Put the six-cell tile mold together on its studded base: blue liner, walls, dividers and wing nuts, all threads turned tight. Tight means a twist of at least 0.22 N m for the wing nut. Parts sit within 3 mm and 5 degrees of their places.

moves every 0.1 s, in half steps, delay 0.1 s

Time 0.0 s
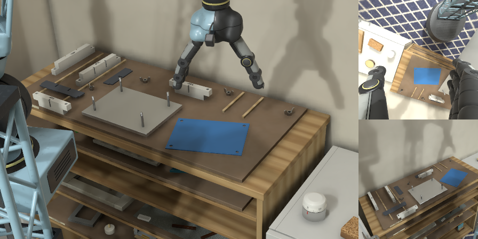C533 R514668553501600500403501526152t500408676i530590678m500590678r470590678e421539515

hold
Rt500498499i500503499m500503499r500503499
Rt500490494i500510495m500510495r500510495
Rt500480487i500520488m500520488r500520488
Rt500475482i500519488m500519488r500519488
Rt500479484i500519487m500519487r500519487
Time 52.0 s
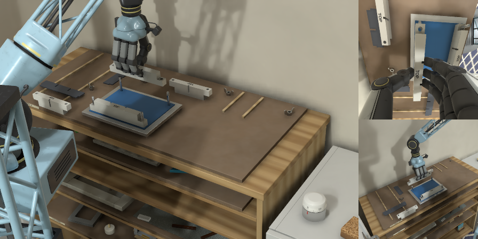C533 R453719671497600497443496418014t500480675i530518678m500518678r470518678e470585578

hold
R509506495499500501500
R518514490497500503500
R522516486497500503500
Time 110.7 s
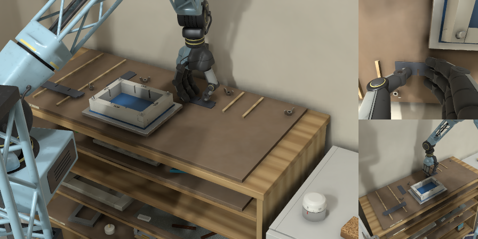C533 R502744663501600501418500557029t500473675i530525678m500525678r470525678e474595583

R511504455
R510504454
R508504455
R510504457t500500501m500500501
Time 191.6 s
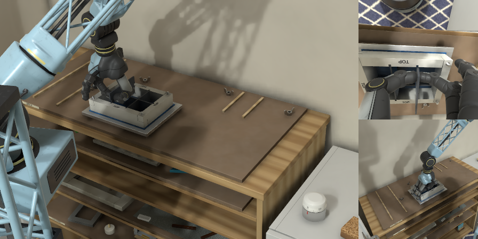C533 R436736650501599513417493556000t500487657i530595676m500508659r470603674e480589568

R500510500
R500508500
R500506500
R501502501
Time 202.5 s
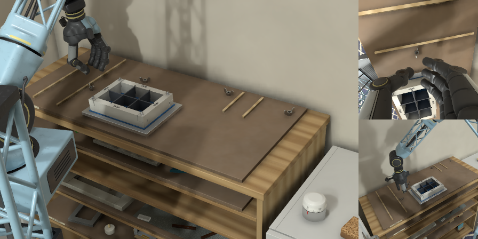C533 R415724687511599508576487564015t500479674i530517677m500517677r470517677e441582598

R490528516503514500500e486518523
R493540514i500504501
R497546505
R499538501m500501500r500501500
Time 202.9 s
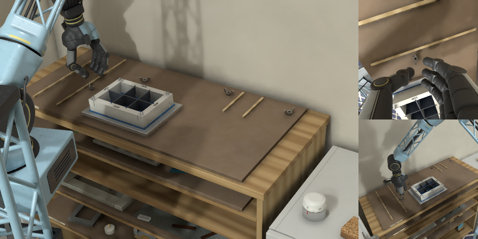C533 R413731690511599508581486556017t500479676i530519678m500519678r470519678e438585603

R499522499
hold
hold
hold
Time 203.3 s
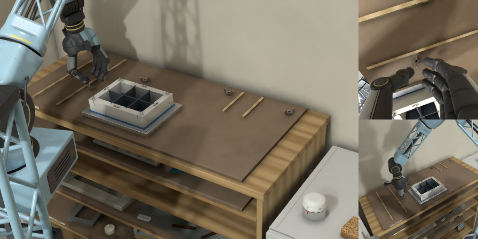C533 R413735690511599508581486556019t500478676i530520678m500520678r470520678e438588606

hold
R503518497500494500500
R503534497500488500500
R504540499499490501500
R501534499500494500500e511522512
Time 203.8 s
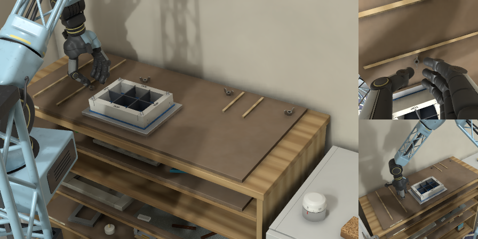C533 R413738690511599509579486560019t500478676i530520678m500520678r470520678e438590607

R501526499500496500500e506518510
R500522500e502514509
R500514500
Rt500501501i500499500m500498500r500498500
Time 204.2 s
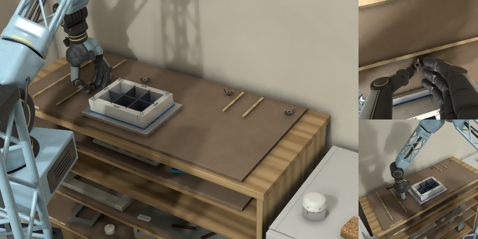C533 R414744690510599508577487563018t500479675i530520678m500520678r470520678e440594609

Rt500503501i500495500m500495500r500495500
Rm500495500r500495500
Rt500503501i500495500m500495500r500495500
Rt500504501i500495500m500495500r500495500
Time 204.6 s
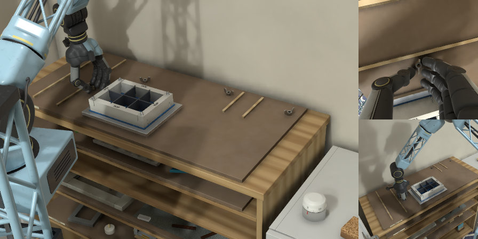C533 R413744689510599508577487563011t500482675i530516678m500516678r470516678e440594609

Ri500495500m500495500r500495500
Rt500504500i500495500m500495500r500495500
Rt500504500i500495500m500494500r500494500
Rt500504500i500496500
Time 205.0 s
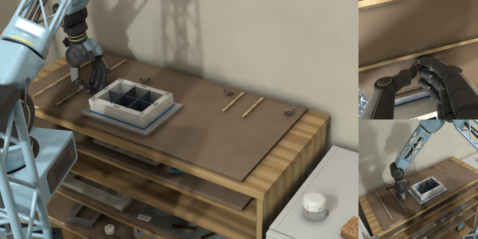C533 R413744690510599508577487563002t500485676i530511678m500511678r470511678e440594609

Rt500501500i500500499m500498499r500499499
Rt500504498i500499499m500497498r500499499
Rt500507496i500497498m500495497r500498498
Rt500508496
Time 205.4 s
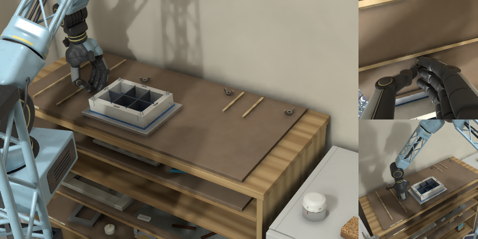C533 R413744690510599508577487563000t500487675i530509678m500510679r470507678e440594609

R503500500m500493498r500497499
R503466500t500506498m500493497
R506430498501502499500m500492497
R522416483501508499500e510446451
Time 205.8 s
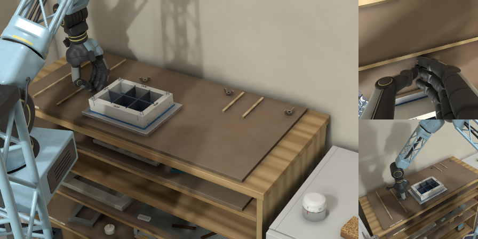C533 R414742690510599508577487563000t500488674i530507677m500510679r470504676e440592608

R547428466500516500500
R577450451500526500500
R594464438500534500500e525452438
R600472432501536501500e529456437
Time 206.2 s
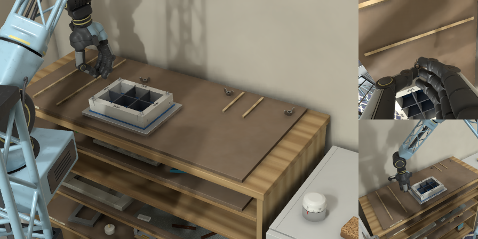C533 R423727684512599508583485554000t500488675i530507677m500510678r470504676e442581597

R596474436501534501500e525460441
R561484460500522500500e514476464
R521494484e505494488
hold
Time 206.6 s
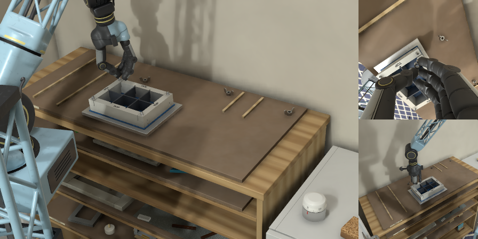C533 R441722671513599507593486533000t500488675i530507677m500510678r470504676e447573585

hold
R495506512497500497500
R491512526496500496500
R489516533495500497500
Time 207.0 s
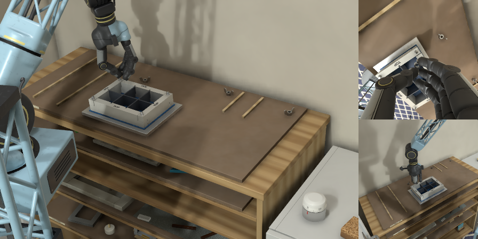C533 R441722672514599506593485533000t500488675i530507677m500510678r470504676e447573586

R490514528496500498500
R495514515
R497516508499500499500
R500516503
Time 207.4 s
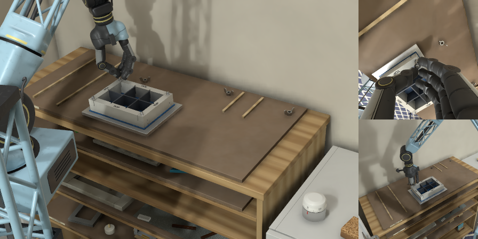C533 R439726677515599503593485533000t500488675i530507677m500510678r470504676e445578593

R501514501
R500508500
hold
hold
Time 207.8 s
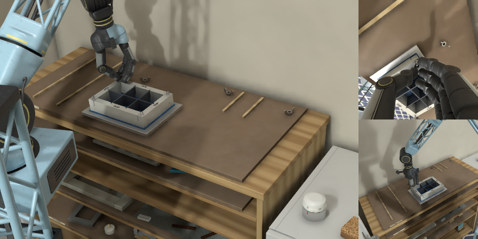C533 R439729678516599502593485533000t500488675i530507677m500510678r470504676e445580595

hold
Rt500503499i500499500m500496498
Rt500501500i500499500m500499500
Rt500499500i500501500m500501500r500501500
hold
Rt500499500i500502500m500501500r500502500
Rt500498500i500502500m500501500r500502500
Rt500494499i500506500m500505499r500506500
Rt500489500i500510500m500509499r500513501
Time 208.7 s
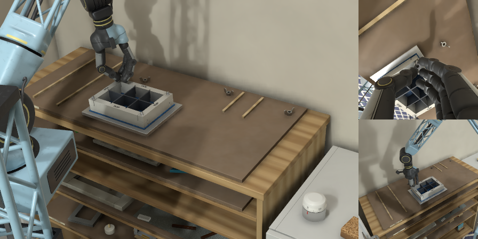C533 R439729678516599502593484533003t500486675i530509677m500512679r470506676e445580595

Rt500486501i500513501m500511500r500516502
Ri500512501m500510500r500515501
Rt500494501r500509501
Rt500498500
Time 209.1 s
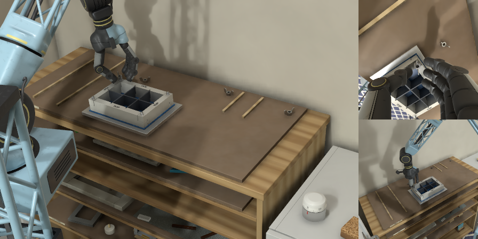C533 R439729678516599502593484533027t500473676i530523678m500524678r470522678e445580595

Rr500502500
Ri500501500
R499496511r500501500
R495490531e504512510
R497490545503500500500e505518514
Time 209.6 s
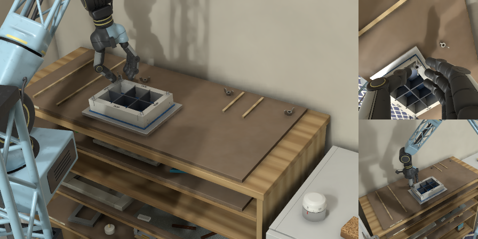C533 R439728679516599503593484533030t500472676i530525678m500526678r470525678e445580595

R507496544
R520498535
R532500525503500497500
R542500511
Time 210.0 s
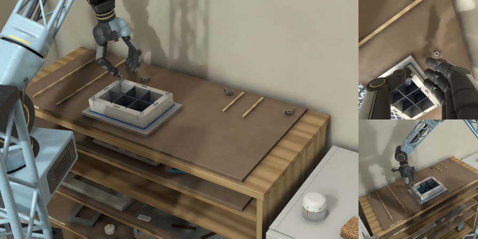C533 R441727688516599504593484533032t500471676i530525678m500526678r470525678e446584598

R543500494504498499500t500502500
R538500477t500503500
R526500463e517484474
R510500457t500503500e510482475
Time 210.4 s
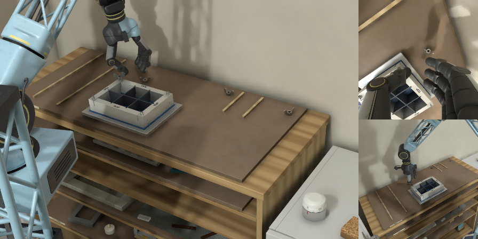C533 R449727686516598506593482533031t500472676i530525678m500526678r470525678e449584596

R493500456
R477502462
R462502475t500498500
R457502493t500497500
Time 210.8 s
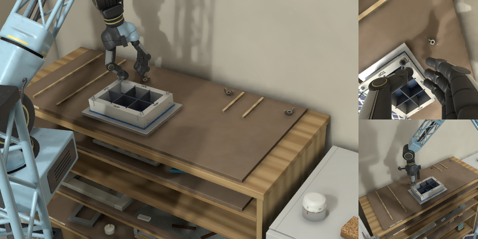C533 R447727678517598506593482533026t500476675i530525678m500526678r470525678e449579591

R457500512t500496501
R464500526t500495501
R478500538t500495501e496520522
R496500544t500496501e506524522
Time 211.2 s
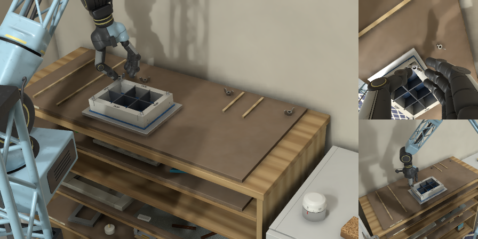C533 R439727681517598506592482534029t500473676i530525678m500526678r470525678e444579594

R513500542e510526518
R528500531e515520511
R538500519e520514501
R544500501t500502499
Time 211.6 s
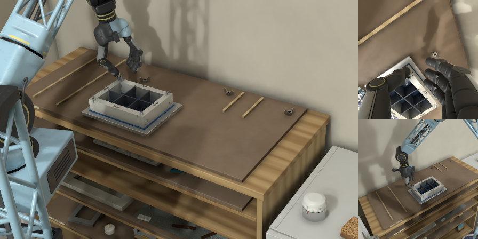C533 R442727688516598505593483534034t500468677i530525678m500526678r470525678e446584598

R541500486t500503499
R532500469t500504499
R517500459t500504499
R500500455t500504499
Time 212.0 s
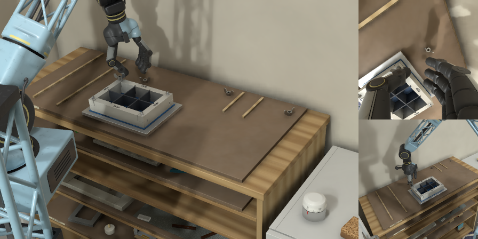C533 R450727685516598506593482533031t500471676i530525678m500526678r470525678e449583595

R484500458
R469500468e489484491
R457502485t500498501e484492500
R457502503t500497501e481500512
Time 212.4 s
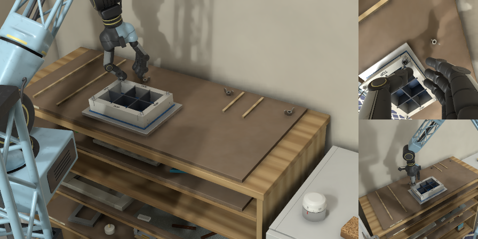C533 R446727678517598506593482533026t500476675i530525678m500526678r470525678e448579592

R461500519t500496501e482508519
R471500534t500495501
R487500543t500495501
R504500544
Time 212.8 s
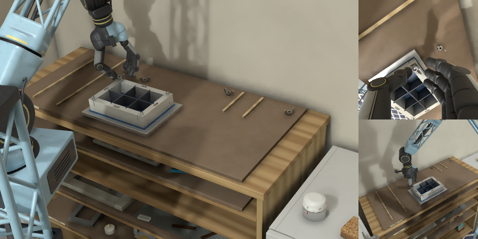C533 R439727682517598506592482534030t500472676i530525678m500526678r470525678e445580595

R520500538
R535500525
R545500508t500502500
R543500491t500503500e525502486
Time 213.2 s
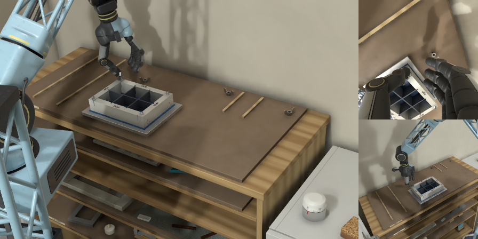C533 R444727689516598506593483534034t500468676i530525678m500526678r470525678e446584598

R535500477t500504500
R524500463t500505499
R508500455
R491500457
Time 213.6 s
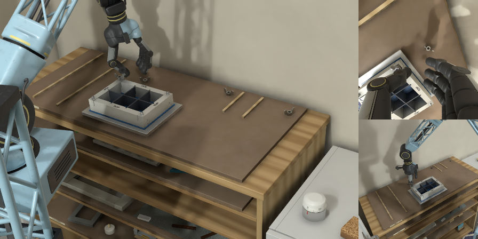C533 R450727684516598506593482533029t500473676i530525678m500526678r470525678e450583594

R474500464
R462502478
R455502494t500497501e484496506
R460500512
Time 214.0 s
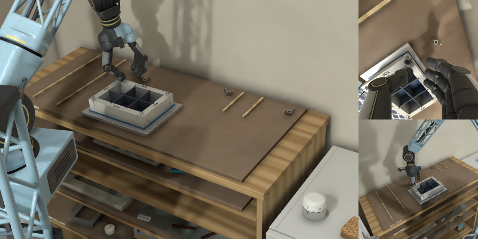C533 R445727678517598506593482533027t500476675i530525678m500526678r470525678e447579592

R466502528t500496501
R479500540t500495501
R494500545
R515500541
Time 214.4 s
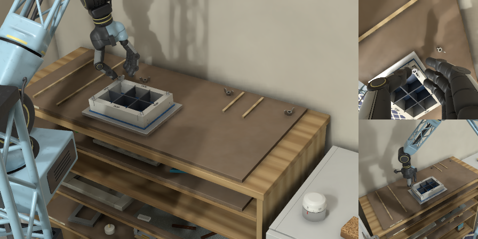C533 R439728683517598506592482534031t500471676i530525678m500526678r470525678e444581595

R531500532
R541500517e524514500
R544500498t500503500e526508490
R541500483
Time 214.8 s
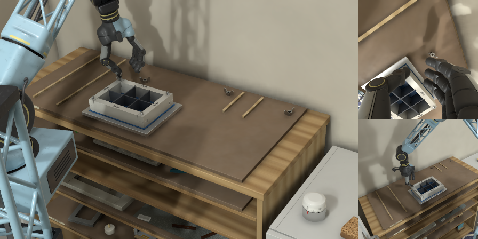C533 R445728689516598506593483534034t500468677i530525678m500526678r470525678e447585598

R530500468t500504499
R514500458t500504499
R500500455t500503499
R481500461
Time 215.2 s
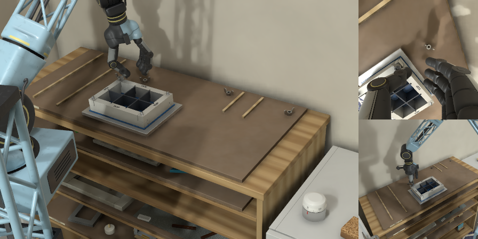C533 R450728683516598506593482533029t500474676i530525678m500526678r470525678e450583594

R466500471
R457502487t500498501e484492503
R457502503t500497501e487500512
R463502519t500496501
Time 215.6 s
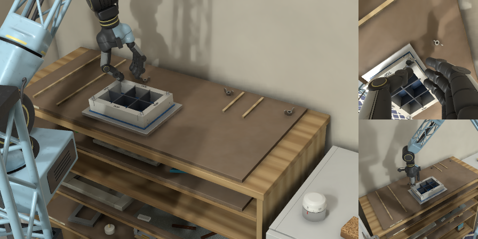C533 R444728678517598506593482533026t500476675i530525678m500526678r470525678e447579592

R472500535t500495501
R482500534t500495501
hold
R500500506
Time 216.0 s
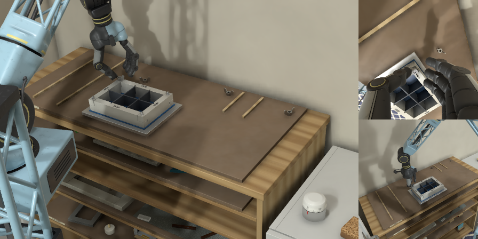C533 R438728683517598506592483534031t500471676i530525678m500526678r470525678e444581596

hold
hold
Rt500501500
R501496501i500499500m500498500r500499500
R508480506500494500500i500495500m500495500r500496500
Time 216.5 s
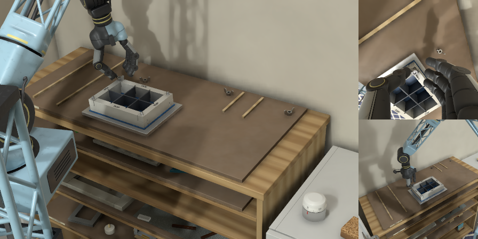C533 R438728684517598506592482534033t500470676i530525678m500526678r470525678e444581596

R515464511499484501500
R526470517497464503500t500503499i500501500m500501500r500501500e541508480
R533490522496446504500t500506499i500500499m500499500r500499500e559528482
R541502528496438504500t500509497i500498499m500498499r500498499e566538487
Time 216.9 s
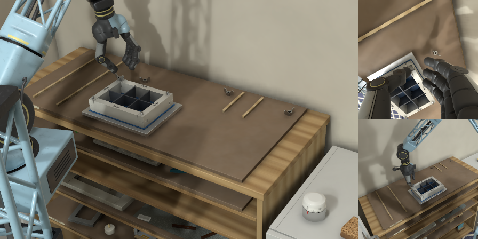C533 R441722686515599507587483546028t500470676i530522678m500522678r470522678e448581593

R541502528496436504500t500503500i500497500m500497500r500497500e564540488
R541500528498436504500i500502501m500501500r500501500e563542487
R541504528500436503500t500502500i500501500m500499500r500499500e560546487
R539506527501436501500t500500501i500500501e558548487
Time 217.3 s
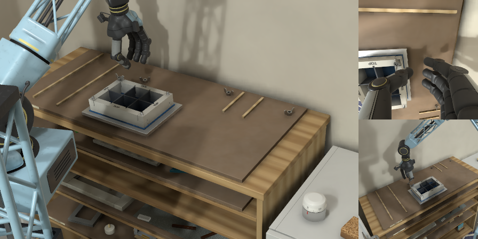C533 R450723692509599510558487580022t500475675i530521678m500521678r470521678e461589591

R535508525501436501500t500501500i500499500m500500501r500501500
R533514522501442501500t500504499i500498500m500498500r500499500
R530524522503454500500t500501500m500499500
R522546516503472500500t500502499r500499500
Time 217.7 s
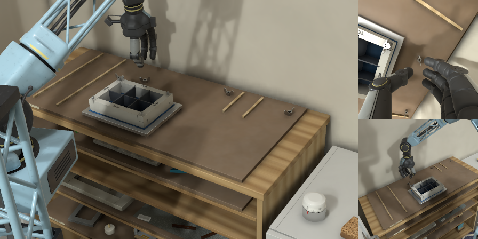C533 R457724697503599512517487598021t500477676i530521678m500521678r470521678e472600589

R511562509t500505499i500497499m500497499r500498500e519546513
R503546503t500499500i500500501m500499500r500501500
R500518500t500502500i500499500m500499500r500499500
Rt500498501i500501500m500502500r500500501
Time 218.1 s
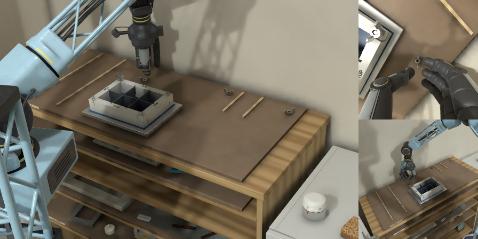C533 R460735699501599513505487599015t500480675i530519678m500518678r470520678e477609591

hold
R500504500
R501518501
R503532503
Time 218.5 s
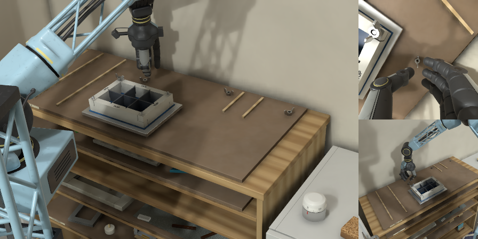C533 R460735699501599514505486599018t500478676i530520678m500520678r470520678e476608591

R504536504
R503530503
R500524500
R500522500
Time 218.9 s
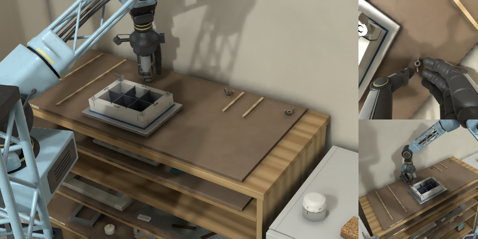C533 R461742700501599514505486599019t500478676i530520678m500520678r470520679e477612594

hold
R500506500
hold
Rt500502500i500497500m500497500r500495499
Rt500503500i500496500m500496500r500494499
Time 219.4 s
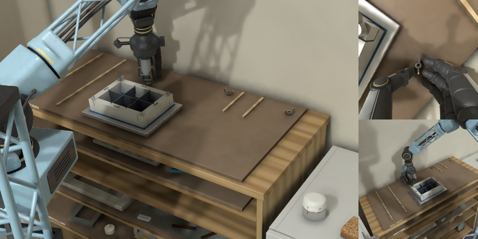C533 R461744700501599513505487599018t500479675i530520678m500520678r470520679e476613594

Rt500503501r500494500
Rt500503501i500496500m500496500r500495500
Rt500503501i500496500m500496500r500495500
Rt500504500i500496500m500496500r500495500
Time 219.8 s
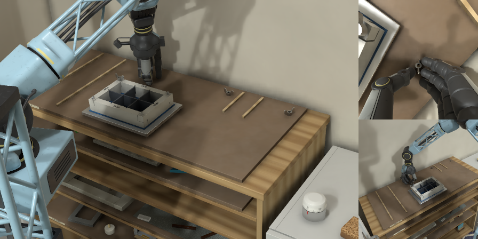C533 R461744700501599513505487599011t500482676i530516678m500516678r470513678e476613594

Rt500505500i500496500m500496500r500495500
Ri500496500m500496500r500496500
Rt500504500i500496500m500496500r500497500
Rt500504500i500496500m500496500
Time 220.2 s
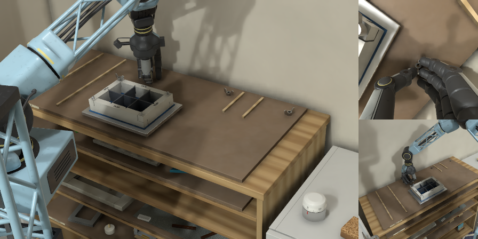C533 R461744700501599513505487599002t500486675i530511678m500511678r470508678e476613594

Rt500501500i500500499m500499500
Rt500503498i500499499m500498499r500498499
Rt500507497i500498499m500496498r500496498
Rt500508497i500497499m500495498r500496498
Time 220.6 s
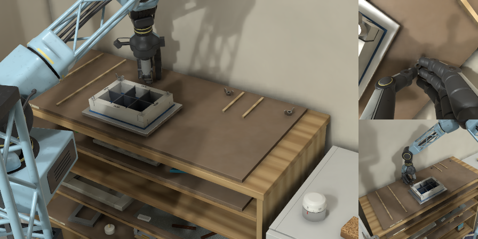C533 R461744700501599514505486599000t500488675i530509677m500511678r470506678e476613594

Ri500497499
R500484500m500493497r500498499
R500450500e501474483
R500416500e500460473
